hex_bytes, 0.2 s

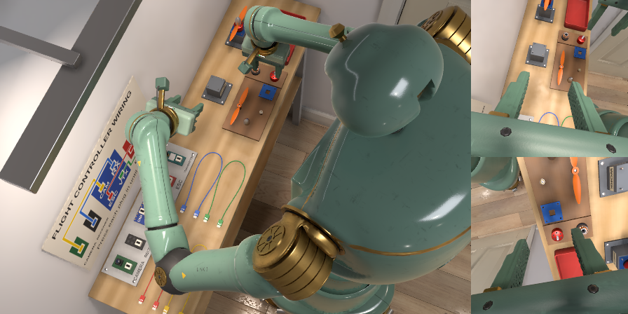R -9 1261 707, 1 100 0, -92 1 39, 54. L -200 1165 566, 27 71 64, 92 0 -39, 50. Base. Camera 1427, -7 94 34, 100 7 0

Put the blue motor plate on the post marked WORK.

8017FD80A8008008008357F78048068008008008C7800800800
